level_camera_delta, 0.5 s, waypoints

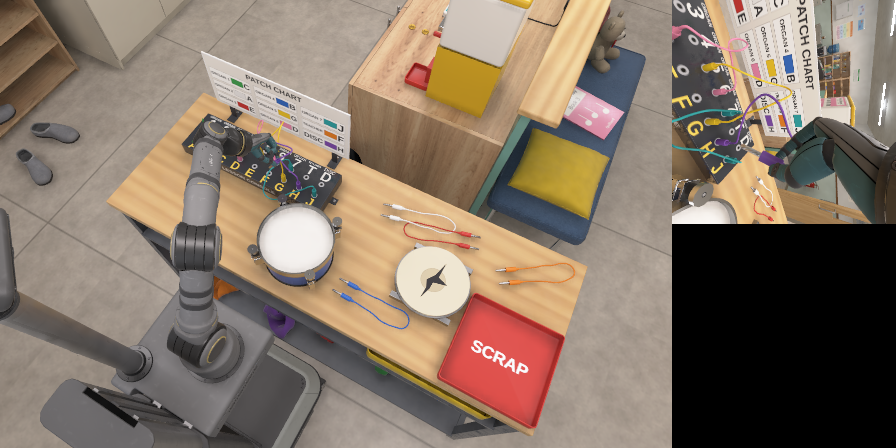R -165 1020 708, 49 84 -24, 44 1 90, 1, tips 13 29 104, 13 49 105, 6 37 53. Base. Camera 1259, 0 89 45, 100 0 0

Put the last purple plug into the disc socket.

R596553543477525464499t504526488i505476487m500500500 B500500500
